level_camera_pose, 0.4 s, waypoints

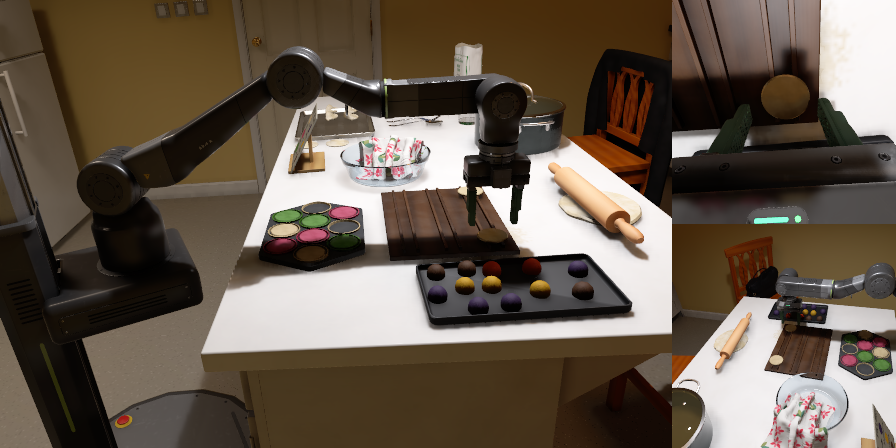R 268 444 935, -1 100 0, 100 1 -2, 69. Base. Camera 503, -3 42 91, 100 7 0
R567611484499600500600501498069 B500500500

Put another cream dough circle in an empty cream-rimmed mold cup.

R567617484499600500600501498069
